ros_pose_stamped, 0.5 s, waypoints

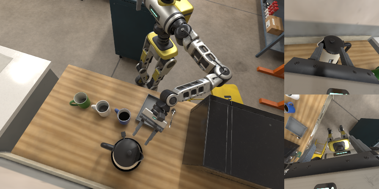R 277 34 487, 0 0 -100, 0 -100 0, 110. L 509 591 280, 80 38 -46, 43 -90 -1, 53. Camera 598 642 912, -27 -33 -90, -88 47 9
right_pose: {position: {x: 0.2770, y: 0.0339, z: 0.4874}, orientation: {x: -1.000, y: 0.000, z: 0.000, w: 0.001}}
right_gripper: {position: 0.1100}
left_pose: {position: {x: 0.5094, y: 0.5912, z: 0.2800}, orientation: {x: -0.833, y: -0.185, z: -0.508, w: 0.118}}
left_gripper: {position: 0.0530}

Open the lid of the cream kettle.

right_pose: {position: {x: 0.2770, y: 0.0339, z: 0.4873}, orientation: {x: -1.000, y: 0.000, z: 0.000, w: 0.001}}
left_pose: {position: {x: 0.5802, y: 0.6229, z: 0.2429}, orientation: {x: -0.833, y: -0.185, z: -0.508, w: 0.119}}
